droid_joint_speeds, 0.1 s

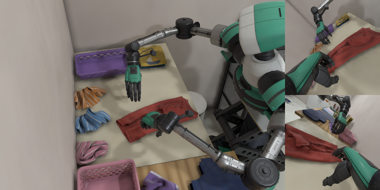R joints 90 54 -75 83 120 -67 -60, 576 -181 842, -1 15 -99, 16 98 14, 88, tips 15 -4 125, 21 97 126, 4 101 125, -13 100 122, -27 95 107. L joints 82 46 -64 99 96 -64 -30, 549 73 854, 3 -9 -100, -26 96 -9, 35, tips 15 -22 124, 21 -72 125, 4 -72 125, -12 -72 122, -28 -74 109. Torso joints 148. Base. Camera 746 785 1772, -14 -71 -69, -98 20 0

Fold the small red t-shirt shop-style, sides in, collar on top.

[0.07, -0.04, -0.08, 0.06, -0.30, 0.30, 0.62, 0.14, 0.001, 0.017, 0.000, 0.000, -0.015, -0.001, 0.000, -0.029, 0.000, 0.000, 0.000, 0.000, 0.002, -0.019, 0.007, 0.00, -0.01, 0.00, -0.01, 0.00, 0.00, -0.01, 0.64, 0.000, 0.000, 0.000, 0.000, 0.000, 0.000, 0.000, 0.000, 0.000, 0.000, 0.000, 0.000, 0.000, 0.000, 0.000, 0.000, 0.000, 0.000, 0.00]
